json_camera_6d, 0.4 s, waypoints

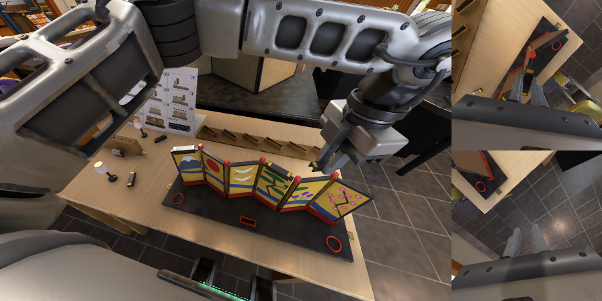R 510 59 273, 0 67 74, 65 -56 51, 24. L 213 29 321, 0 67 74, 11 74 -67, 16. Base. Head 16 48. Camera 504, 0 -67 -74
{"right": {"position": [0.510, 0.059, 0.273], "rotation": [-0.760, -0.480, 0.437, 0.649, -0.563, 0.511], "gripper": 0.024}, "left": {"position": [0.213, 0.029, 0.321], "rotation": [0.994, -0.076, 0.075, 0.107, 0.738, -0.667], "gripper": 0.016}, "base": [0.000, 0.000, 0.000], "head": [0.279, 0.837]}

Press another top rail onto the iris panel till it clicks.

{"right": {"position": [0.510, 0.059, 0.273], "rotation": [-0.760, -0.480, 0.437, 0.649, -0.563, 0.511], "gripper": 0.025}, "left": {"position": [0.213, 0.048, 0.339], "rotation": [0.994, -0.076, 0.074, 0.106, 0.737, -0.668], "gripper": 0.000}, "base": [0.000, 0.000, 0.000], "head": [0.278, 0.837]}
